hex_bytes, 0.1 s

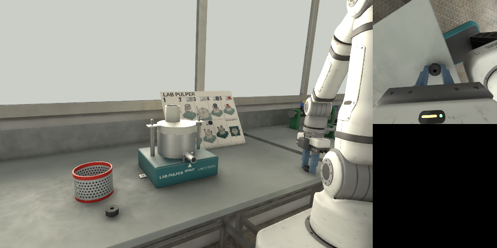R 457 315 736, 0 100 0, 14 0 -99, 31. Camera 332, 0 21 98, 100 -2 0

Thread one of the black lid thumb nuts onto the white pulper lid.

8008007B5800800800CAC
